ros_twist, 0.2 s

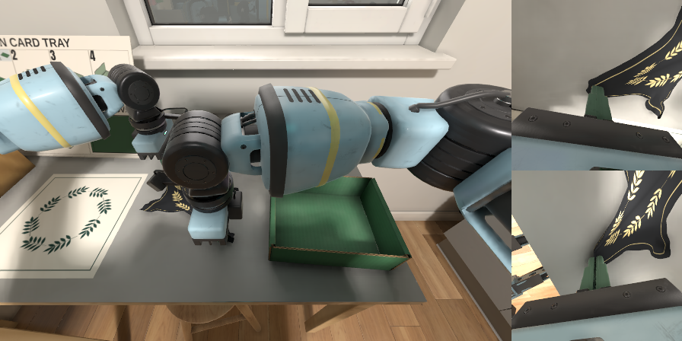R 414 65 799, -1 0 -100, 100 0 -1, 2. L 607 227 793, 0 -1 -100, -100 -1 0, 0. Base. Head 0 46. Camera 240 0 1153, 70 0 -72, 0 -100 0

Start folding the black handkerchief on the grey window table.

right_twist: {linear: {x: 0.028, y: -0.031, z: -0.003}, angular: {x: 0.01, y: -0.01, z: 0.13}}
right_gripper: {position: 0.000}
left_twist: {linear: {x: -0.024, y: 0.024, z: 0.000}, angular: {x: 0.00, y: 0.00, z: 0.00}}
left_gripper: {position: 0.000}
cmd_vel: {linear: {x: 0.000, y: 0.000}, angular: {z: 0.00}}
head: {pan: 0.00, tilt: 0.00}
